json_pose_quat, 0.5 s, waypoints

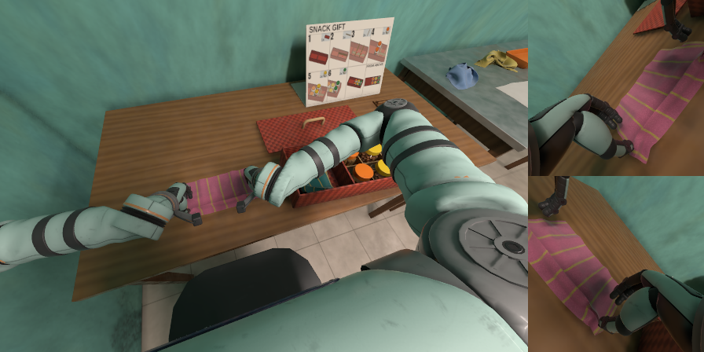R 378 -81 56, 0 0 -100, 99 12 0, 30, tips 12 18 105, 18 60 105, 3 61 105. L 378 113 56, 0 0 -100, -99 13 0, 30, tips 13 -18 105, 18 -60 105, 3 -60 105. Base. Head -17 52. Camera 133 -22 543, 48 -18 -86, -29 -96 4
{"right": {"position": [0.378, -0.081, 0.056], "rotation": [0.001, 0.664, 0.748, -0.001], "gripper": 0.030, "thumb": [0.012, 0.018, 0.105], "index": [0.018, 0.060, 0.105], "middle": [0.003, 0.061, 0.105]}, "left": {"position": [0.378, 0.113, 0.056], "rotation": [0.001, 0.660, -0.752, 0.002], "gripper": 0.030, "thumb": [0.013, -0.018, 0.105], "index": [0.018, -0.060, 0.105], "middle": [0.003, -0.060, 0.105]}, "base": [0.000, 0.000, 0.000], "head": [-0.300, 0.902]}

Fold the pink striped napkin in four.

{"right": {"position": [0.378, -0.081, 0.062], "rotation": [0.001, 0.664, 0.748, -0.002], "thumb": [0.013, 0.018, 0.104], "index": [0.018, 0.061, 0.105], "middle": [0.003, 0.060, 0.106]}, "left": {"position": [0.378, 0.113, 0.062], "rotation": [0.001, 0.659, -0.752, 0.001], "thumb": [0.013, -0.018, 0.104]}}
